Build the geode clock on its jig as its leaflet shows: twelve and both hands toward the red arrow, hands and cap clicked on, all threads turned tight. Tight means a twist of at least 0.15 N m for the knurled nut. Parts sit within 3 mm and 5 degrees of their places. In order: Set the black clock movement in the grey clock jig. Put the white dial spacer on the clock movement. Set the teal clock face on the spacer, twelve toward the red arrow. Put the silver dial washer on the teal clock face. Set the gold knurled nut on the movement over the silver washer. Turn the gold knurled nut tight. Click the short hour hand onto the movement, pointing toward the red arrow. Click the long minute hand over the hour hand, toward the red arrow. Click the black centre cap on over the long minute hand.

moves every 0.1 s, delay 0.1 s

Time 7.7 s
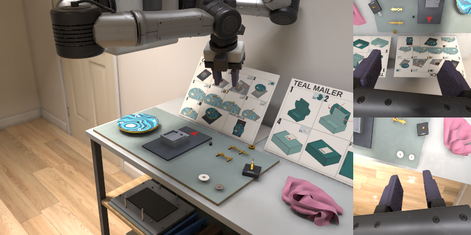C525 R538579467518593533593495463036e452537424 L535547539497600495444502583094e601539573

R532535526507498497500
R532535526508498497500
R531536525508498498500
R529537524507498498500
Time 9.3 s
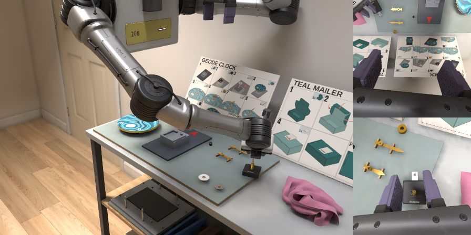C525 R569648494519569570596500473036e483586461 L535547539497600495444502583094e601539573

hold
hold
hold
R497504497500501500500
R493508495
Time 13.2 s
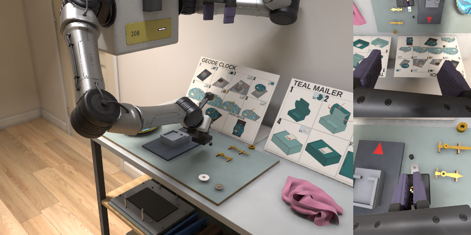C525 R521642525538569561585500447008e443594444 L535547539497600495444502583094e601539573

R458500530500507500500
R463501526500506500500
R470503522500505500500
R481506515500504500500
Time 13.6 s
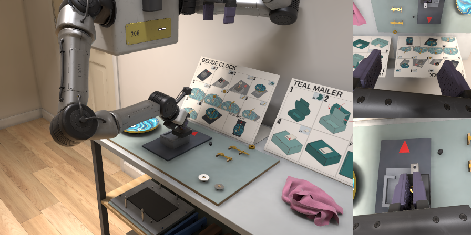C525 R504642537544569557580500439008e427604453 L535547539497600495444502583094e601539573

R490508508
R496506503
hold
hold
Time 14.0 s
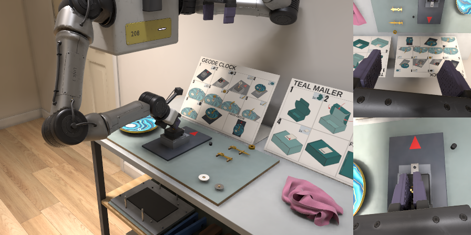C525 R500644540545569556578500437008e423606455 L535547539497600495444502583094e601539573

hold
R499500500500500498500
R497501500500500493500
R496501500500500491500
R497502500500500494500e485504507
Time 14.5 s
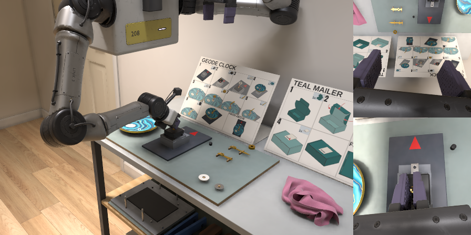C525 R500645540549566556578495438008e419607456 L535547539497600495444502583094e601539573

R499503500
R499503500
hold
R499502500500500502500
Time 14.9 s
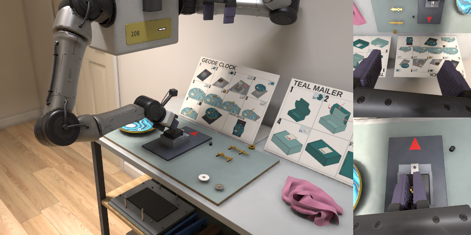C525 R499646540552564556578492438008e417608457 L535547539497600495444502583094e601539573

R500504500500500504500
R502505500500500506500
R502505500500500507500
R502503500500500505500
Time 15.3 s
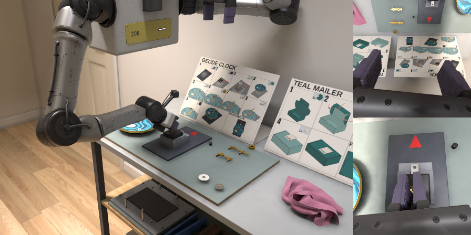C525 R499647540547567556578498437008e420608457 L535547539497600495444502583094e601539573

hold
hold
R501502500500500500512
hold
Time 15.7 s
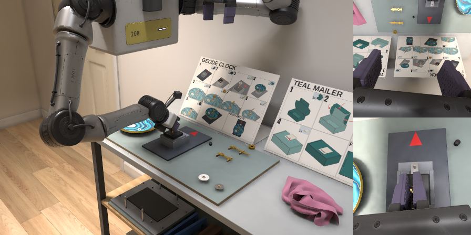C525 R500647541545569556578500437008e421608457 L535547539497600495444502583094e601539573

hold
hold
R500500500
hold
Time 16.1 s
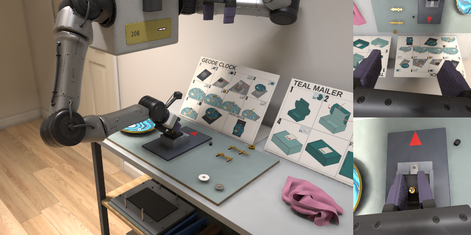C525 R500648540545569556578500437020e421608457 L535547539497600495444502583094e601539573

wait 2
R500491500500500500536
R501483499
R503479494
R505480487
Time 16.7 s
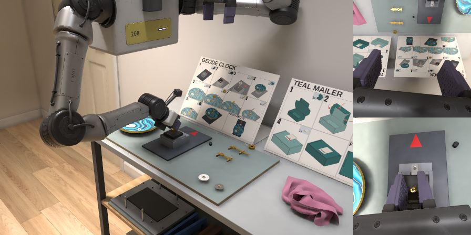C525 R500643540545569556578500437020e422607456 L535547539497600495444502583094e601539573

R510484476
R515490466500501501500
R519497458
R520502453499501500500
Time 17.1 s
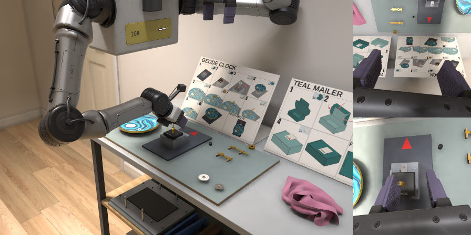C525 R505638529545570556577500437055e424599447 L535547539497600495444502583094e601539573

R521505451499501500500e508473476
R522507451e510473477
R522508451e510475481
R521508452499501501500
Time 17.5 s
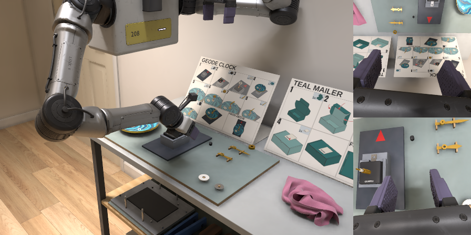C525 R514640508546570555577500436056e427588438 L535547539497600495444502583094e601539573

R520511453
R520515455
R517520462500501500500
R512523472
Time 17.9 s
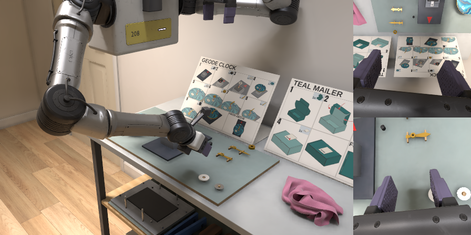C525 R523645488546571554576500435056e431584435 L535547539497600495444502583094e601539573

R506522484
R503517493
R501509497499501500500
R500504499
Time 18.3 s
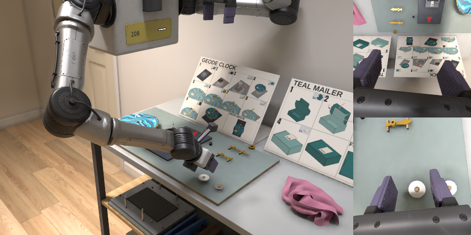C525 R526653482546571554576500435056e433587437 L535547539497600495444502583094e601539573

hold
hold
hold
R500508500
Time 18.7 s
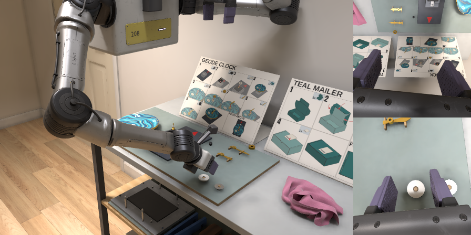C525 R526654482546571553575500434056e433587437 L535547539497600495444502583094e601539573

R501515499
R501518500
R501515500
R500510500
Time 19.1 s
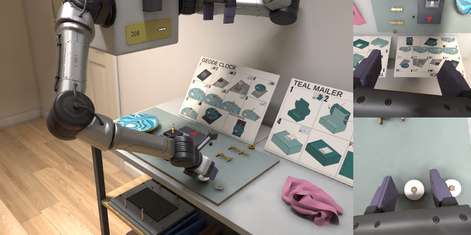C525 R526660482546571553575500434056e434590440 L535547539497600495444502583094e601539573

hold
hold
R499499500500500500460
R499500500500500500460
R500500500500500500460
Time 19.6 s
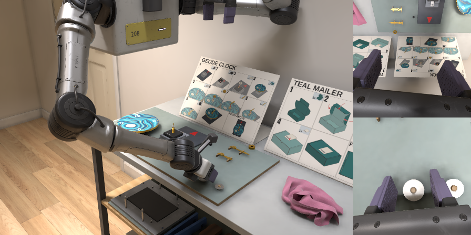C525 R526661482546571553575500434056e434591440 L535547539497600495444502583094e601539573

hold
R500500500500499500460
R500500500500499500462
hold
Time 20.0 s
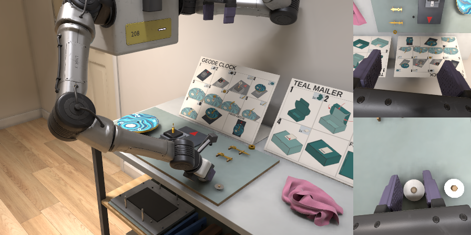C525 R526661482546571553576500435035e434591440 L535547539497600495444502583094e601539573

hold
hold
hold
R500492500
R499482501
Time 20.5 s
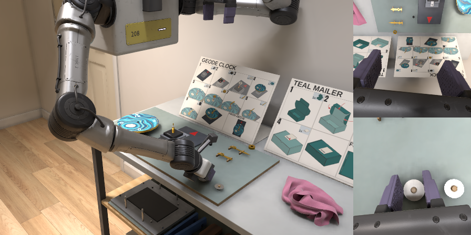C525 R526660482546571553576500435034e434590440 L535547539497600495444502583094e601539573

R497471505
R494464513
R490462523e494482488
R486467532
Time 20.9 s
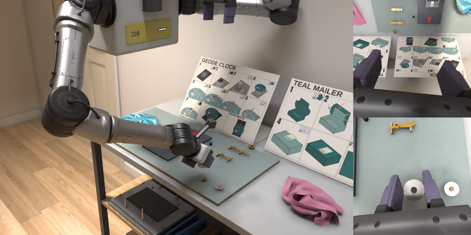C525 R523646487546571553576500435034e431583435 L535547539497600495444502583094e601539573

R483474540
R481482545
R480488547
R480492548
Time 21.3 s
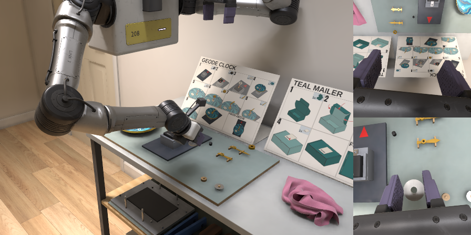C525 R515638505546571553576500435034e428586436 L535547539497600495444502583094e601539573

R480494548500501500500
R480496548
R480497547e497526523
R480497546
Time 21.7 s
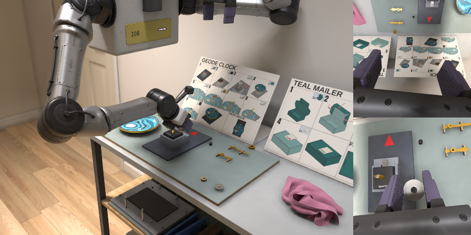C525 R507636525546571553575500434034e426598446 L535547539497600495444502583094e601539573

R482498540
R486501533
R491505521
R495507512
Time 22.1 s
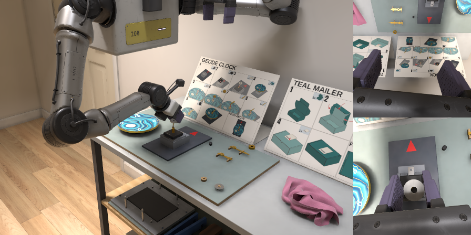C525 R500636540546571553575500434034e424606455 L535547539497600496444502583094e601539573

R498505504
hold
R500501500
hold
hold
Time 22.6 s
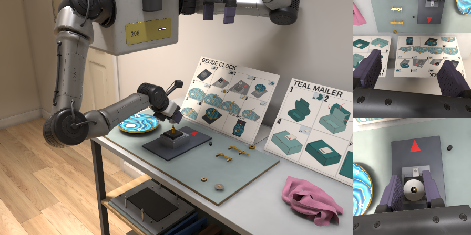C525 R500637541546571553575500434034e423607456 L535547539497600495444502583094e601539573

hold
hold
R501502500499499501500
R501505500498499502500
R501506501
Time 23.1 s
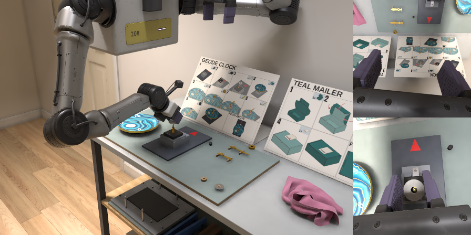C525 R500638541545573552576500435034e425607456 L535547539497600495444502583094e601539573

R499506501499500501500
R499506500
R500506499
R500506499
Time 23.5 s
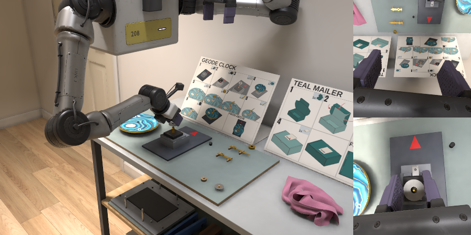C525 R500641541544573552576500435034e424608457 L535547539497600495444502583094e601539573

R500506500
R500506500
R500505500e502499499
R500506500
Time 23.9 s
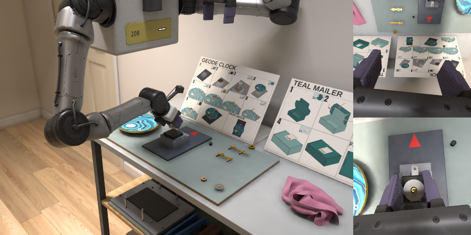C525 R500643541544573552576500435034e424608457 L535547539497600495444502583094e601539573

R500506500
R500506500
R500505500
R500506500
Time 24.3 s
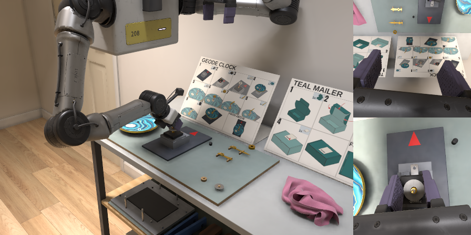C525 R500646541544573552576500435034e424608457 L535547539497600495444502583094e601539573

R500506500
R500506500
R500504500
hold
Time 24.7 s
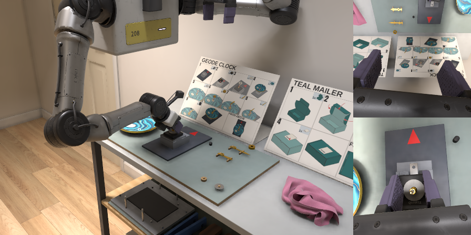C525 R500648541544573552576500435034e424609458 L535547539497600495444502583094e601539573

hold
R500500500500500500511
hold
hold
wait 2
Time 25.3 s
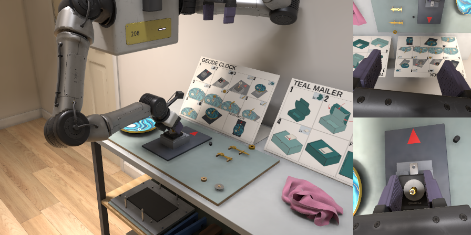C525 R500648541544573552576500435045e424609458 L535547539497600495444502583094e601539573

hold
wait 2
R500491500
R500481500500500500525
R500472500
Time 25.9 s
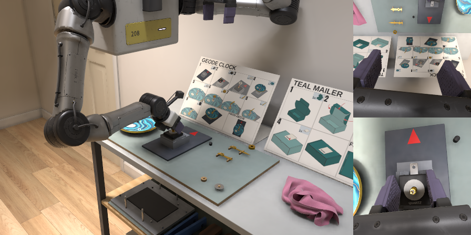C525 R500646541544573552576500435045e424608457 L535547539497600495444502583094e601539573

R499469500501501501500
R494475502505503503500e499497496
R488485505509506505500e489499498
R481494507512508506500
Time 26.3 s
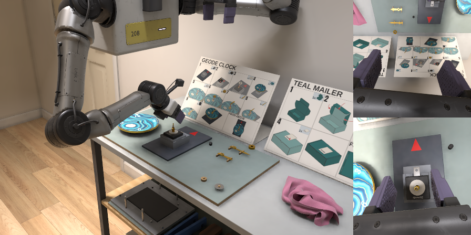C525 R498635541544572554574505433068e423607456 L535547539497600495444502583094e601539573

R476499509514509507500
R474503509514509508500
R474504509514510508500
R475505509515510508500
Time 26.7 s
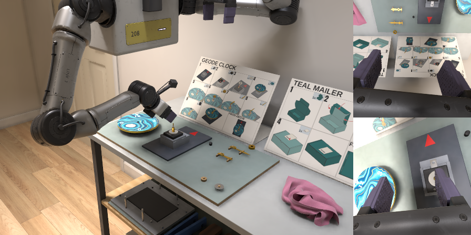C525 R489634545544566561563527427070e409608459 L535547539497600495444502583094e601539573

R475505509515509508500
R475505508514509507500
R475505509514510507500
R475505509514510508500
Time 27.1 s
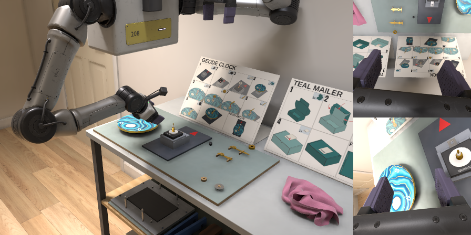C525 R478636548546557568548549427070e394605463 L535547539497600495444502583094e601539573

R475505508514509507500
R476505508515509507500e470489509
R475505508515510507500e472489509
R475505509514510507500
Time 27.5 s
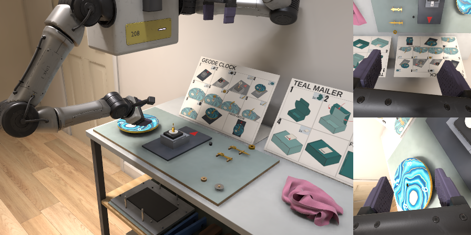C525 R467639552550547573531568434070e382601467 L535547539497600495444502583094e601539573

R476505508514509507500
R476505508515509507500
R476506508515509507500
R476506508515509507500
